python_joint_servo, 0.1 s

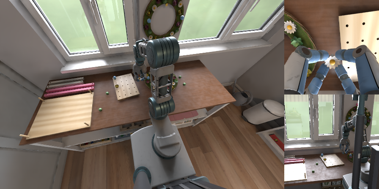R joints 0 -7 10 113 0 53 -38, 579 47 901, 6 1 -100, 71 71 4, 26, tips 0 -22 157, 24 0 157, 0 23 157, -21 0 157. Torso joints 529. Base. Camera 10 148 1490, 56 -12 -82, -21 -98 0
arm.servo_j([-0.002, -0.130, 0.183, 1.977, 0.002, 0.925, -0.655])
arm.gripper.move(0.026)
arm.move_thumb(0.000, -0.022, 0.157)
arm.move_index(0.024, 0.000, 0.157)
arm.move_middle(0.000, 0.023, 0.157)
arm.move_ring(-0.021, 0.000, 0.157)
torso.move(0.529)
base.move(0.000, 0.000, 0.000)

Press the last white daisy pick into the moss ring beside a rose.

arm.servo_j([0.072, -0.097, 0.242, 1.900, -0.002, 0.940, -0.726])
arm.gripper.move(0.011)
arm.move_thumb(0.000, 0.001, 0.144)
arm.move_index(-0.010, -0.001, 0.137)
arm.move_middle(0.000, -0.010, 0.137)
arm.move_ring(0.014, -0.001, 0.135)
